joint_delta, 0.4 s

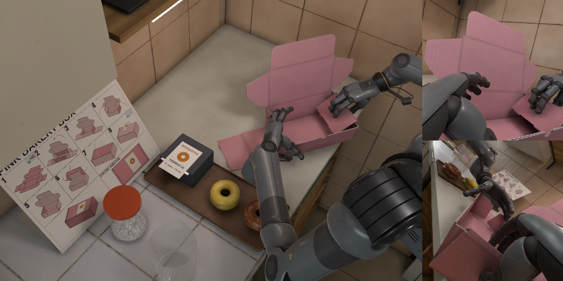R joints 6 43 -15 95 96 -59 -77, 514 -217 958, 19 31 -93, 22 91 35, 37, tips 16 23 123, 26 76 124, 6 76 124, -13 40 63. L joints 6 21 -28 91 95 -32 -25, 514 -25 970, -5 -86 -50, -90 26 -36, 96, tips 16 30 113, 31 -121 114, 6 -122 115, -20 -122 111. Torso joints 850. Base. Camera -93 639 1995, 54 -32 -78, -51 -86 1

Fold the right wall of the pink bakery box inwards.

R496497506500507502495508t500496500i500505500m500504500r500500500 L502495503490507496488500t500499500i500500500m500500500r500500500 B500500500
